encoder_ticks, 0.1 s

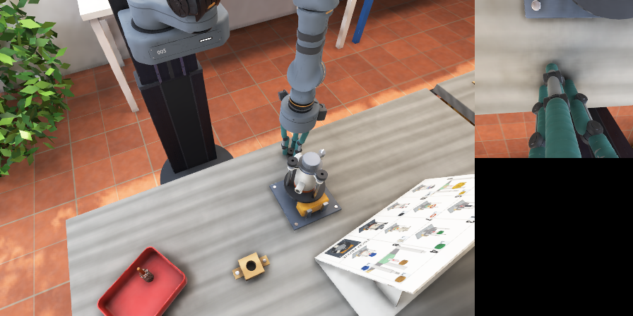R joints -31 -3 58 119 -4 4 -6, 451 255 856, 0 0 -100, 67 -74 0, 23. Torso joints 884. Base. Camera 894 -88 1581, -55 20 -81, 39 92 -4
1692,2015,2712,3398,2006,2089,1978,23,884,0,0,2048

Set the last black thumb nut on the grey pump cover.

1692,2014,2705,3401,2006,2093,1976,15,884,0,0,2048
